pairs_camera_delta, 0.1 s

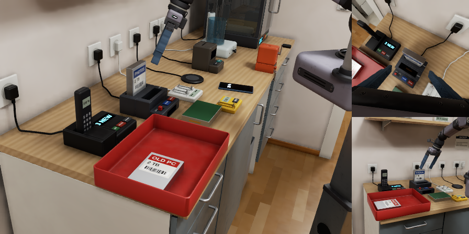R -68 -209 1241, -42 86 30, -1 -34 94, 128. Camera 589, 6 -89 -46

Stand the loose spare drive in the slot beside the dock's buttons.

position x=+13 y=+7 z=+6 rotation rx=-2.1 ry=-9.5 rz=-1.5
